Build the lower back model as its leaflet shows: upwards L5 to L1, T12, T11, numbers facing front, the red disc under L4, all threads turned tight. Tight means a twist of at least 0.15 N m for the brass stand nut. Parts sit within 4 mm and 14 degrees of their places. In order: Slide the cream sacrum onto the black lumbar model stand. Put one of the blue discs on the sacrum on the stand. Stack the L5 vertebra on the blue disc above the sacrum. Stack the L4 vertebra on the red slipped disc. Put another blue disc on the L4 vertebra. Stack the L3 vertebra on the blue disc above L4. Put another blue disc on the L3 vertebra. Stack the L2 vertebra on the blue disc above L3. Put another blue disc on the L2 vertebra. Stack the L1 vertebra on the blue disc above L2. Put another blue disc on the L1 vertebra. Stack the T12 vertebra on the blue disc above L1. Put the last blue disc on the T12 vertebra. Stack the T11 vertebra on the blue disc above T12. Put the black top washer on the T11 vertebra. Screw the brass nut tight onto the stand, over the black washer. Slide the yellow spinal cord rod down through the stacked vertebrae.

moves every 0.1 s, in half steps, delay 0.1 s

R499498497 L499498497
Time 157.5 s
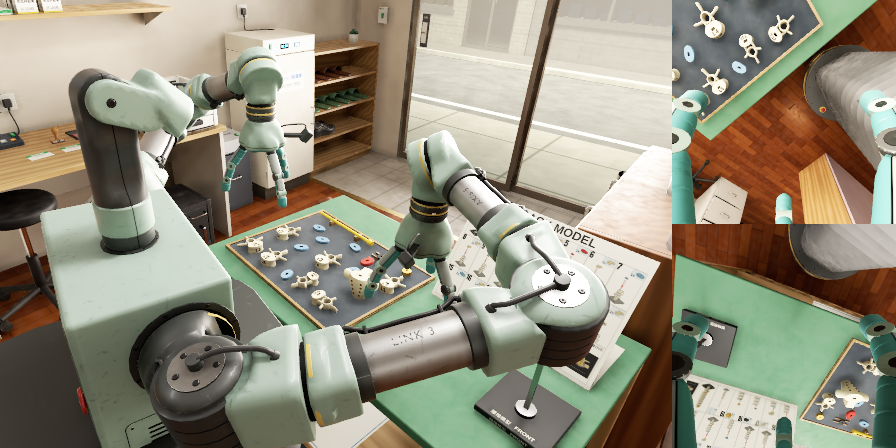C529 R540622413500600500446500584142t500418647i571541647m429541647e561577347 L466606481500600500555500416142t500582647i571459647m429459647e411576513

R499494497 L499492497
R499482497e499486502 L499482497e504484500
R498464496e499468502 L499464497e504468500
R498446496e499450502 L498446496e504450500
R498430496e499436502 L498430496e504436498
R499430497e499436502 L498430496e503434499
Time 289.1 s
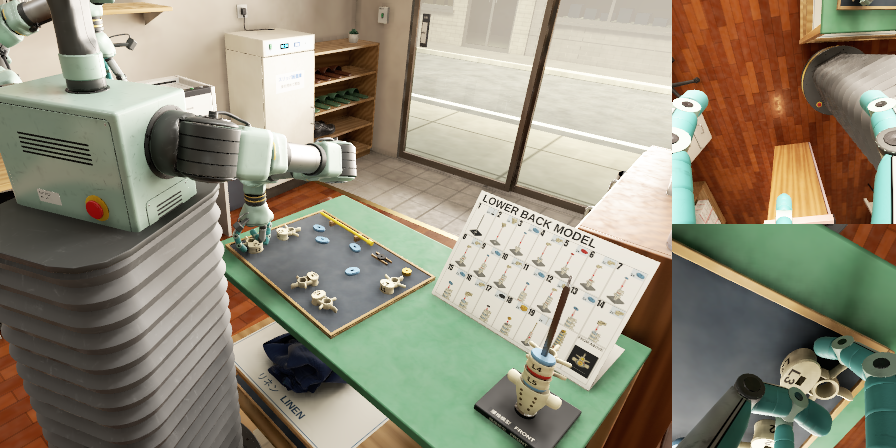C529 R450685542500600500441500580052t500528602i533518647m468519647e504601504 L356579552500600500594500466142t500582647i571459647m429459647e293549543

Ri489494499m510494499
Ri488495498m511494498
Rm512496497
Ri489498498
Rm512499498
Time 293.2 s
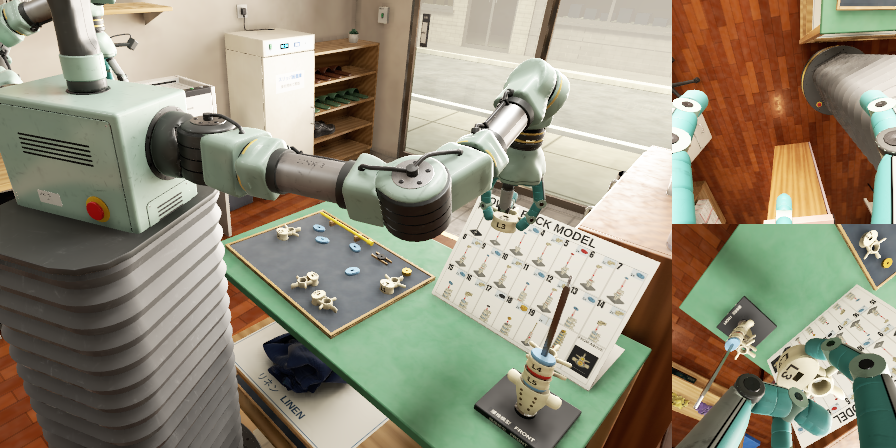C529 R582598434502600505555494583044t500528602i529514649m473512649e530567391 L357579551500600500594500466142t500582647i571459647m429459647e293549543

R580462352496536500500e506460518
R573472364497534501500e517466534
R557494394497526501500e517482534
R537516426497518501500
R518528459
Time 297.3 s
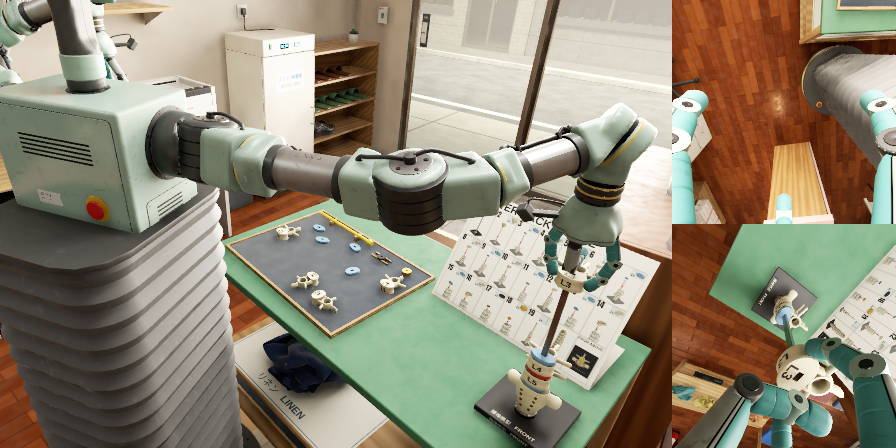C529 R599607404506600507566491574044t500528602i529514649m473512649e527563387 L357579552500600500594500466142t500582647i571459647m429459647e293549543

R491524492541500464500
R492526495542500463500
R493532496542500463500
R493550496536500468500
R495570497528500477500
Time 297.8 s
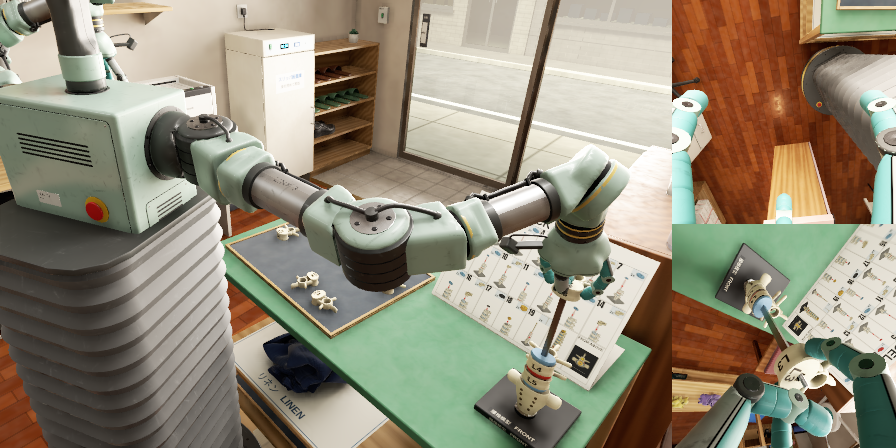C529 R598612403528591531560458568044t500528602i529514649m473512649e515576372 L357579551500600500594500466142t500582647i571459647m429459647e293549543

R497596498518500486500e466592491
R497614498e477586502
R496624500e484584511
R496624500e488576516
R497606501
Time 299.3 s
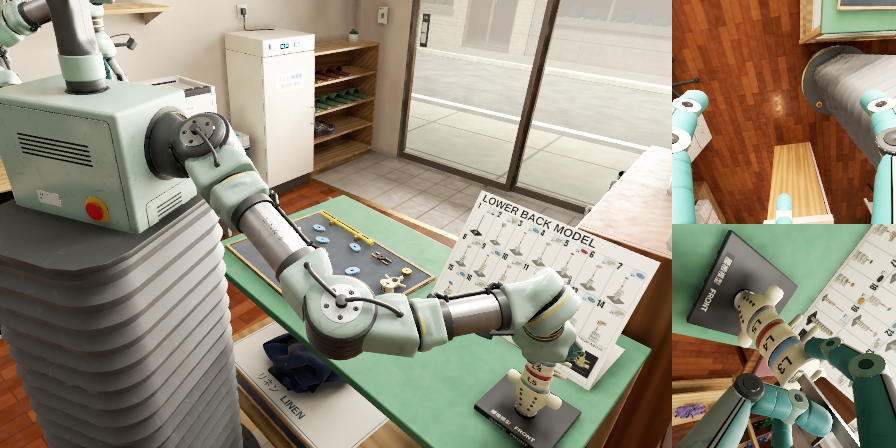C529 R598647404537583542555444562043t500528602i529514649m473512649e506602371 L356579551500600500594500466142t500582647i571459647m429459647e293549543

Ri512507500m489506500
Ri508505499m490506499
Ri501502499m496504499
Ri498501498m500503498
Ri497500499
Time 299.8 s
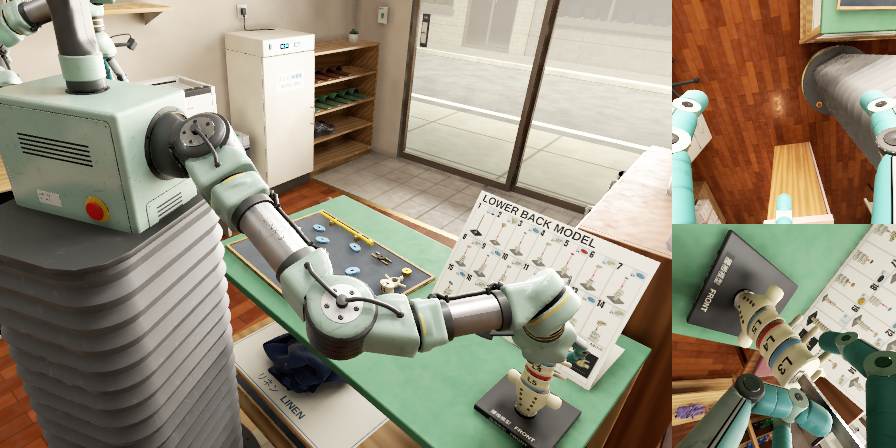C529 R598648404537583542555444562063t500528602i541521648m460520648e506602372 L357579551500600500594500466142t500582647i571459647m429459647e293549543

hold
hold
R489492491
R481484481
R465472462
R450460448
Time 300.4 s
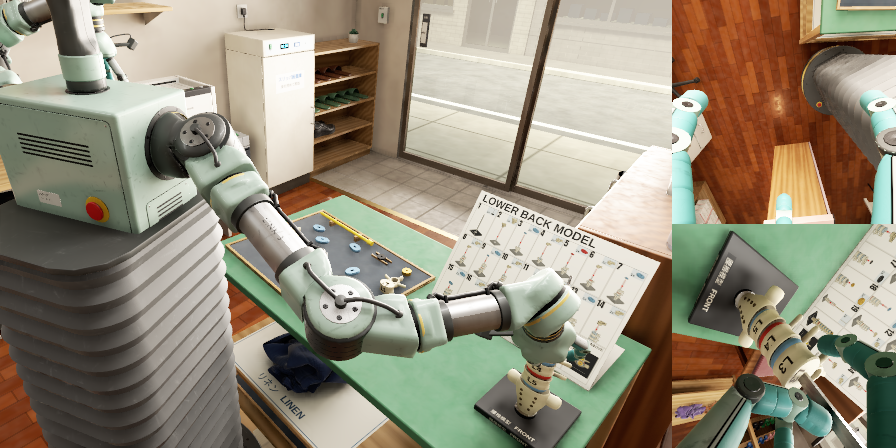C529 R597647403537583542555444562060t500528602i538521647m462521647e506602371 L357579552500600500594500466142t500582647i571459647m429459647e293549543

R438450438
R429444444e437480449
R435450490500502500500e447486460
R447462547500504500500e464492475
R463476609500504500500e488498493
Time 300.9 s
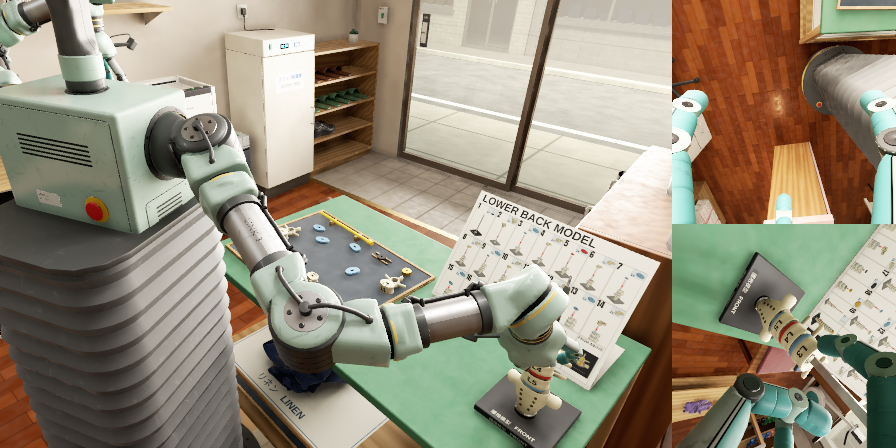C529 R587639394538583542555444561060t500528602i538521647m462521647e495599362 L356579551500600500594500466142t500582647i571459647m429459647e293549543

R472488652500506500500e512500507
R476494676500506500500e533496518
R472498685501508498500e548498530
R461502683503508499500e554494534
R450506683503508499500e560494540
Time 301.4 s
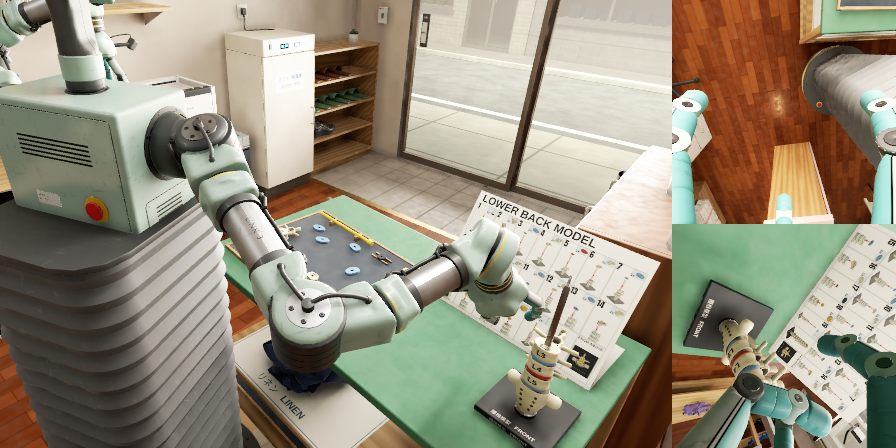C529 R581637420539583539558444560060t500528602i538521647m462521647e497598363 L357579552500600500594500466142t500582647i571459647m429459647e293549543

R439510678503508499500e566492548
R431512679503508499500e576492559
R425518674503510499500e583488571
R421522672503510499500e593484586
R417528667503512499500e604464602
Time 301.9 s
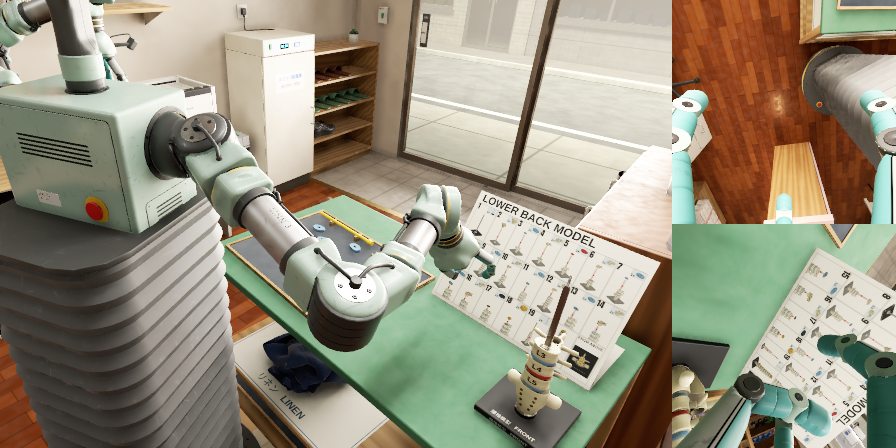C529 R571639454542582538561443556060t500528602i538521647m462521647e510597372 L356579551500600500594500466142t500582647i571459647m429459647e293549543

R415532664503512499500e622418630
R415540659501512498500e634372663
R417546656501512498500
R416554657503512499500e607378748 Le502498501
R415560659503512499500e574426763 Le502500501
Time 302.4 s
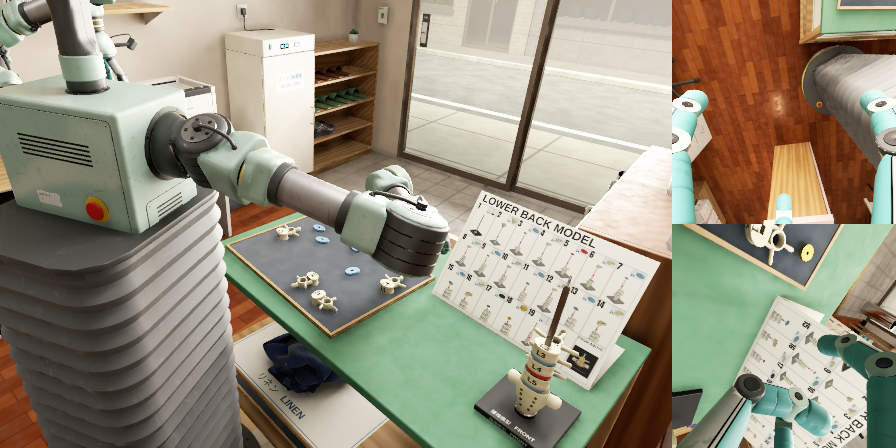C529 R556646486546582535564442551060t500528602i538521647m462521647e533581398 L357579551500600500594500466142t500582647i571459647m429459647e293549543

R412566664503512502500e540484761 Le500500500
R403574671503512502500e513530755
R402574665503512502500e485548740
R400572657503510502500e463552722
R397568650502510501500e443548712
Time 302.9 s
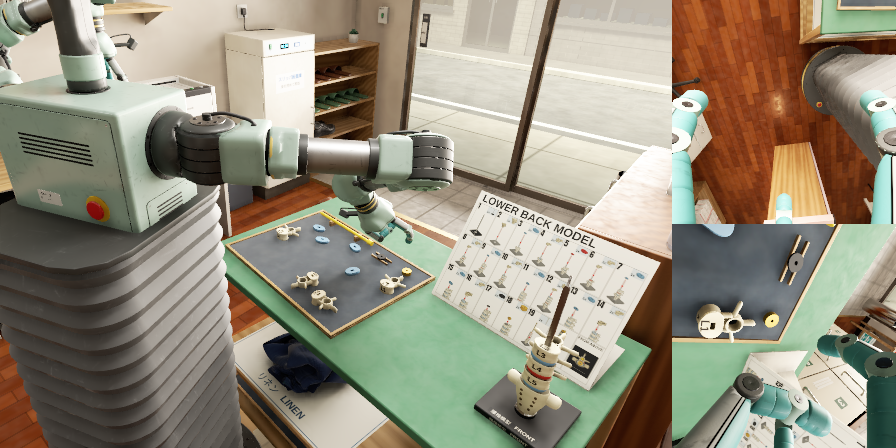C529 R541658517549581531568442545060t500528602i538521647m462521647e542575445 L356579552500600500594500466142t500582647i571459647m429459647e293549543

R394564644503510499500
R398564630503508499500
R409566613503508499500
R433560578
R459550547
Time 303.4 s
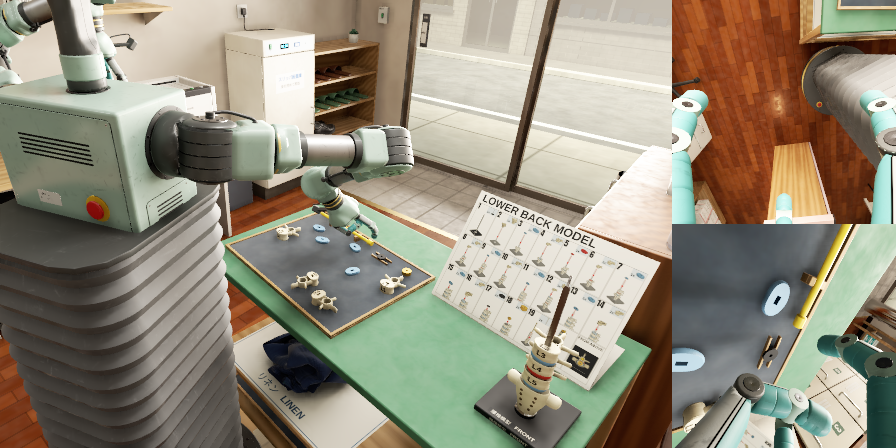C529 R523672544551581529570441540060t500528602i538521647m462521647e530585481 L356579552500600500594500466142t500582647i571459647m429459647e293549543

R480532521
hold
hold
R499500497500500500500
hold
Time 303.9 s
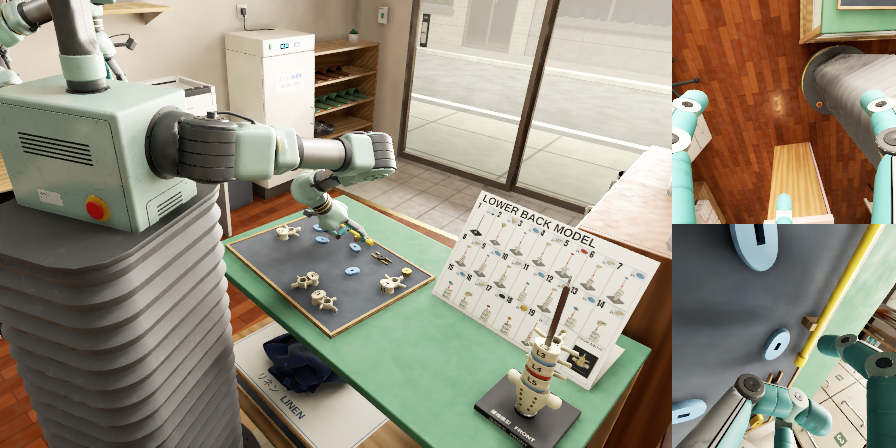C529 R518679550552581528571441539060t500528602i538521647m462521647e524591488 L356579552500600500594500466142t500582647i571459647m429459647e293549543

hold
R501508498
R501520498
R501538498e484524511
R498548499e480530513
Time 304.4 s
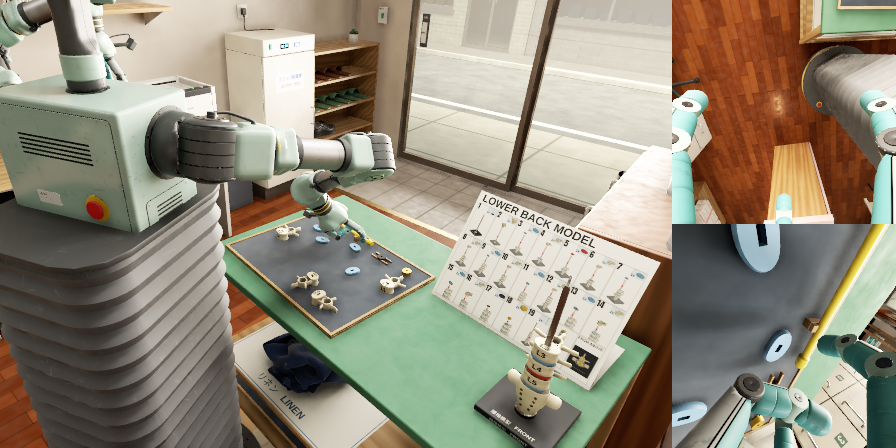C529 R518680550552581528571441539060t500528602i538521647m462521647e523592489 L356579552500600500594500466142t500582647i571459647m429459647e293549543

R498548496
R499538497
R499524497
hold
hold
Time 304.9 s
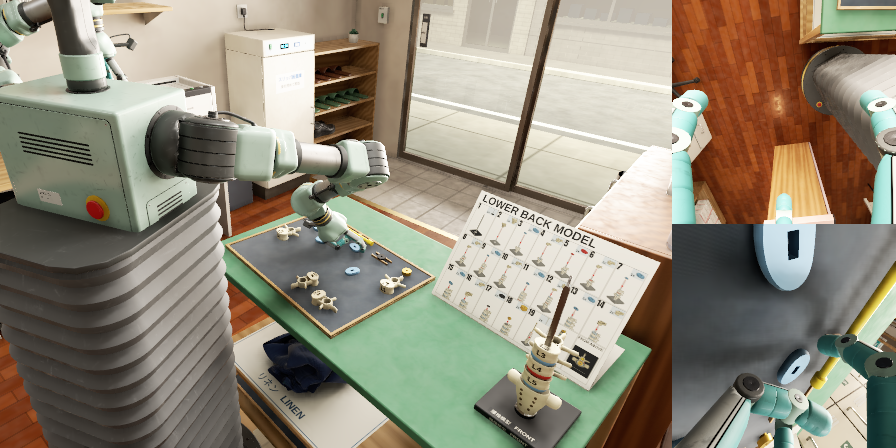C529 R517688550552581528571441539060t500528602i538521647m462521647e521596490 L356579552500600500594500466142t500582647i571459647m429459647e293549543

R499498497500502500500
R499498497
hold
hold
hold
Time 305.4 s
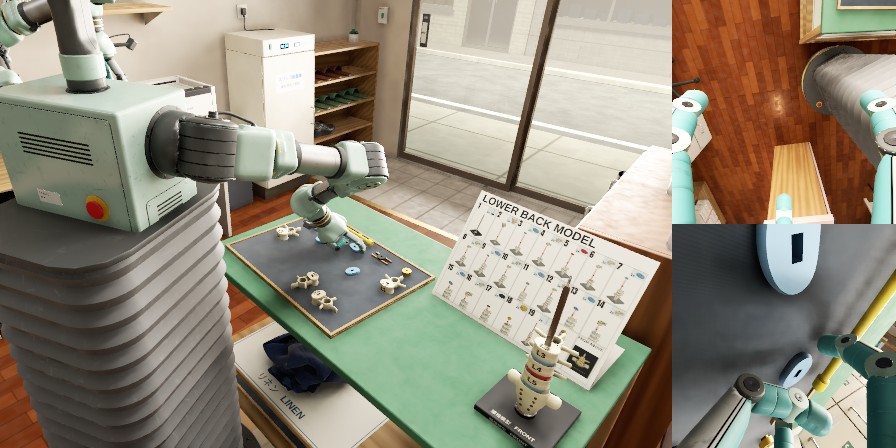C529 R517689550552581528571441538060t500528602i538521647m462521647e520597490 L356579552500600500594500466142t500582647i571459647m429459647e293549543

hold
R502498497
R504498498
hold
R502498497
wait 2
Ri490495500m509495501
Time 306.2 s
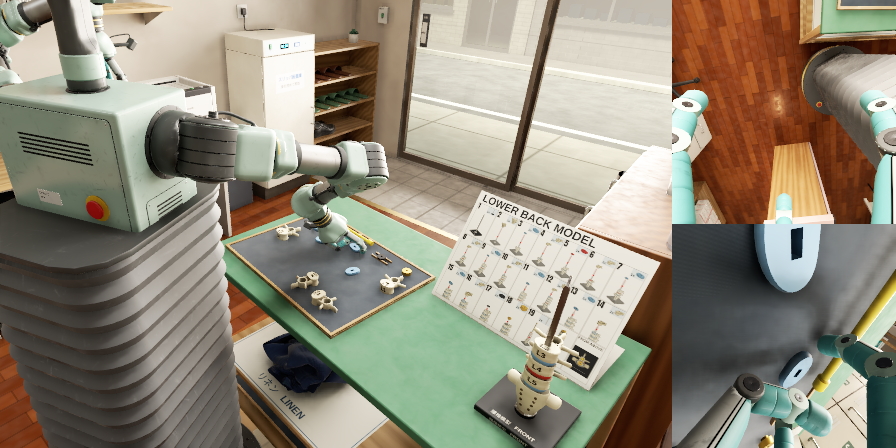C529 R518689550552581528571441538060t500528602i538521647m462521647e520597490 L356579552500600500594500466142t500582647i571459647m429459647e293549543

Ri490495501
Ri490495501m509495501
Ri490495500m510495500
Ri490494499m510494499
Ri489493498m511494499
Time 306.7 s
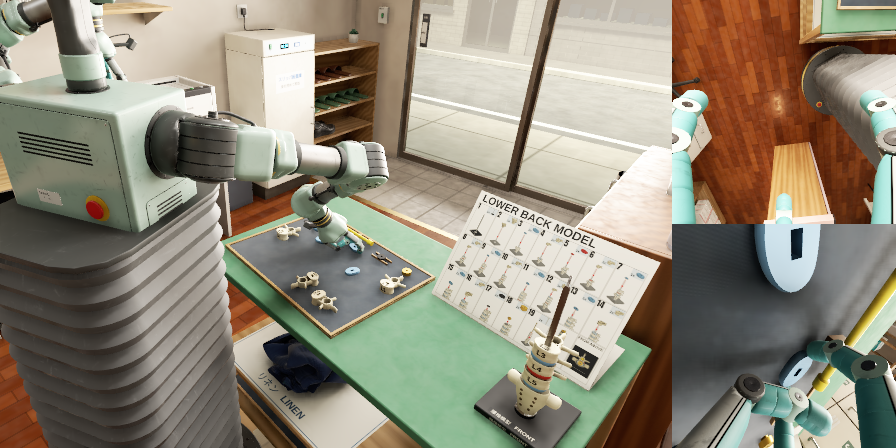C529 R518689550552581528571441538045t500528602i527516648m472516648e520597490 L356579552500600500594500466142t500582647i571459647m429459647e293549543

Rm512494498
hold
hold
R499492497
R499478497
R501454498499504502500i490497498m511496497
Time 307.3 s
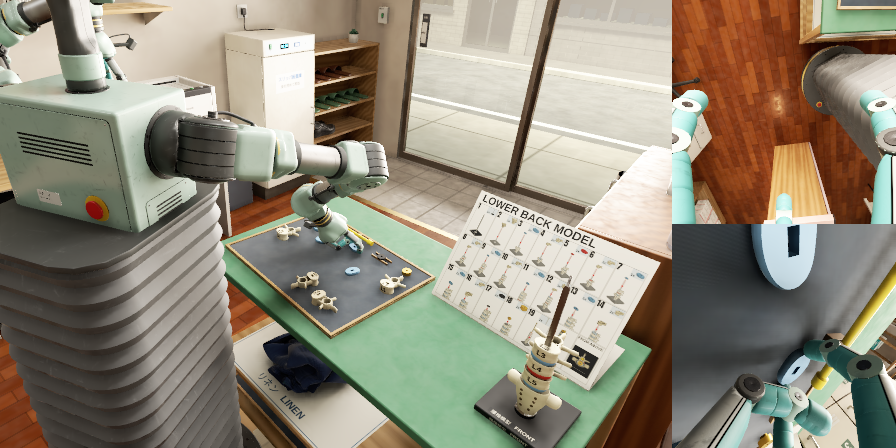C529 R518688550553580528571441538043t500528602i527514649m474514649e520597490 L356579552500600500594500466142t500582647i571459647m429459647e293549543

R504432498500510500500
R506426494500528500500e502458515
R508436486499546497500e488462530
R503460480498566499500
R494488475498574499500
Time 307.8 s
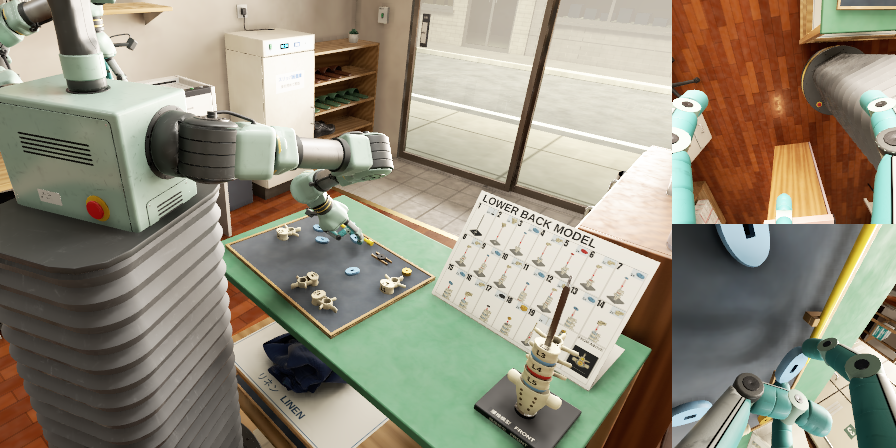C529 R519678549555581522575441530041t500528602i527512649m474512649e522591491 L356579552500600500594500466142t500582647i571459647m429459647e293549543

R489510476500564500500e462526535
R486522482502544501500e473548514
R482528487502528501500e481590481
R490530486502518501500e484618457
R498536487500512500500e483614456
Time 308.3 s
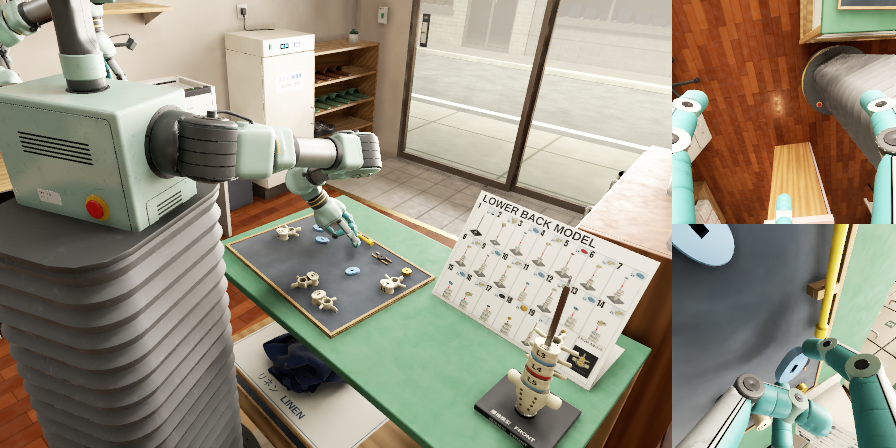C529 R517679546559581500581441501041t500528602i527512649m474512649e517595495 L356579552500600500594500466142t500582647i571459647m429459647e293548543

R507538488501508498500e481584470
R507536493
R502526497
hold
R498506499
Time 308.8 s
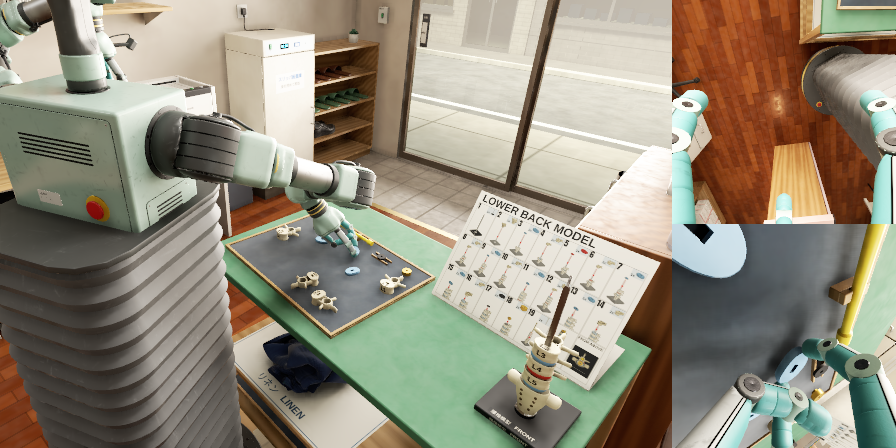C529 R517686544559581497581441496041t500528602i527512649m474512649e514610489 L356579552500600500594500466142t500582647i571459647m429459647e293549543

hold
hold
hold
Ri499501499m501501499
Ri511506500m490506500
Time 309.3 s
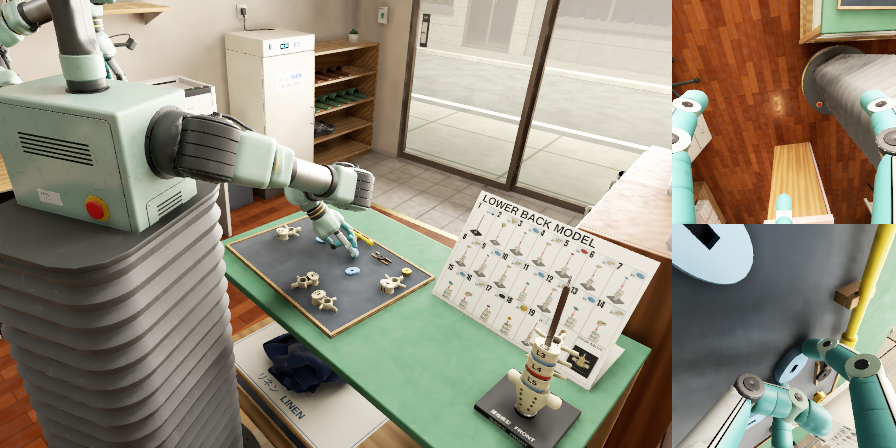C529 R517687544559581497581441496041t500528602i527512649m474512649e514611489 L356579552500600500594500466142t500582647i571459647m429459647e293549543

hold
Ri511506500m490506500
Ri503503499m495504499
Ri498502498m500502498
Ri496501498
